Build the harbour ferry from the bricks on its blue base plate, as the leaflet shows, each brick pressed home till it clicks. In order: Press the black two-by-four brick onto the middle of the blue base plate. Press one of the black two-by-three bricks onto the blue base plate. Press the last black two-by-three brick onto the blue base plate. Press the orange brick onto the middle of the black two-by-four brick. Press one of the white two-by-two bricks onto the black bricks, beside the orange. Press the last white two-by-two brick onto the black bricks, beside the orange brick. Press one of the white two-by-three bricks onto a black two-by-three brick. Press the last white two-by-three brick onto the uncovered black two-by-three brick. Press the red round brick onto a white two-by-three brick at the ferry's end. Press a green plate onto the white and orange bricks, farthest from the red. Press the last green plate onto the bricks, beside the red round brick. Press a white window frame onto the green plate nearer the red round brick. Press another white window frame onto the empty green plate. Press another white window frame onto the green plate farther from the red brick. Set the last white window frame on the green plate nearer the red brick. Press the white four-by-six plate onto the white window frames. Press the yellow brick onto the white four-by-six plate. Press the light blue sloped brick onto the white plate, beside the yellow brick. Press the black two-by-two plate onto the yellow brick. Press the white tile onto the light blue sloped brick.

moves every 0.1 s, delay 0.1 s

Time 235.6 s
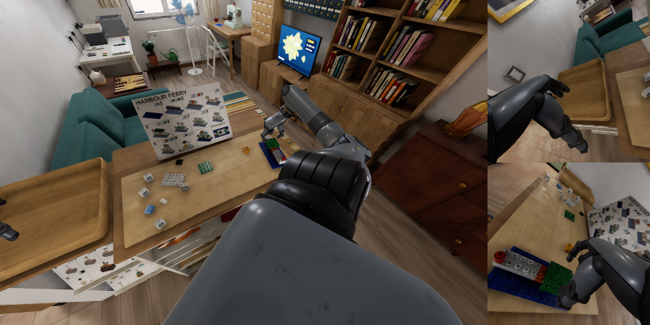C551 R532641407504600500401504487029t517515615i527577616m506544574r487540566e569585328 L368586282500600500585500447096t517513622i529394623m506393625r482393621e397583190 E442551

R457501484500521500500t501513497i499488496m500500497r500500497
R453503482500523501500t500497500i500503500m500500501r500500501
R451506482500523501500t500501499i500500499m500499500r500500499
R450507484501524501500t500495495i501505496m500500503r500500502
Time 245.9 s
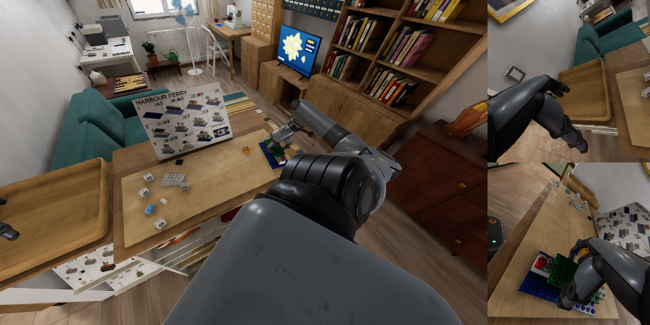C551 R539649393500600500401500484029t517515608i527579609m506544566r487542558e580584316 L368586282500600500585500447096t517513622i529394623m506393625r482393621e397583191 E442551

R501517500
R501518500
hold
hold
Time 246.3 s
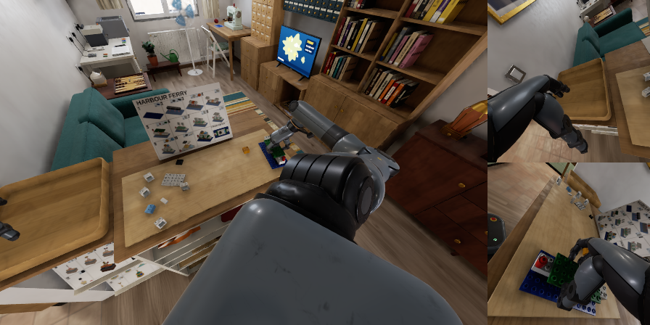C550 R539650394502600501401502484029t517515608i527579607m506544566r487542558e580584318 L368587282500600500585500447096t517513622i529394623m506393625r482393621e397583192 E442551

hold
R501518500499500500500
hold
hold
R501510500t500509499i499490500m500500501r500500501
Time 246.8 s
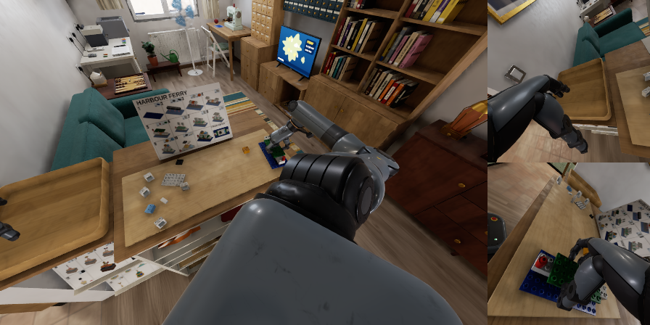C550 R539650394503600501401503484029t517515608i527579607m506544566r487542558e580584318 L368586282500600500585500447096t517513622i529394623m506393625r482393621e397583192 E442551

R501503500t500510499i499490499
R501501500t500503500i500497500m500500501r500500501
Rt500499500i500501500m500500499r500500499
Rt500498501i500502502m500500499r500500499
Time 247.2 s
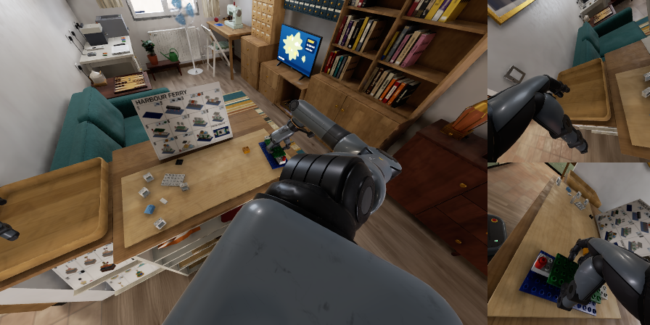C551 R539649393502600500401502484029t517515608i527579608m506544566r487542559e580584316 L368586282500600500585500447096t517513622i529394623m506393625r482393621e397583190 E442551

R501502500t500497502i500503503 L500500500
Rt500497503i500504505
Rt500497503i500504505
Rt500497503i500505505
